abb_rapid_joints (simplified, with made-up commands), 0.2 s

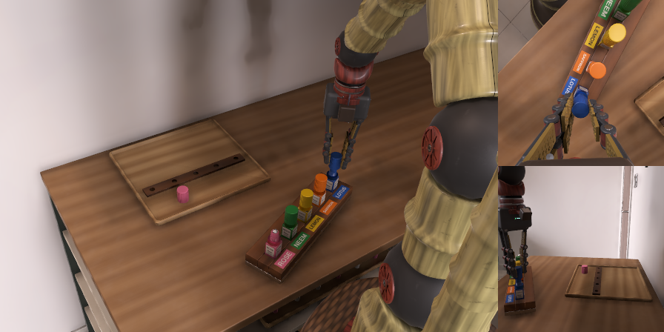R joints 46 3 34 100 0 42 -169, 372 -356 136, 0 0 -100, 84 54 0, 25. Torso joints 184. Base. Camera -36 504 878, 47 -61 -65, -77 -63 4
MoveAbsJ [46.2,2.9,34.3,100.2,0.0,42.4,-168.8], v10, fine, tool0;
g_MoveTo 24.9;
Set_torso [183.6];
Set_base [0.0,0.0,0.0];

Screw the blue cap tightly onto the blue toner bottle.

MoveAbsJ [46.2,3.3,34.6,100.3,0.0,41.6,-168.8], v30, fine, tool0;
g_MoveTo 19.2;
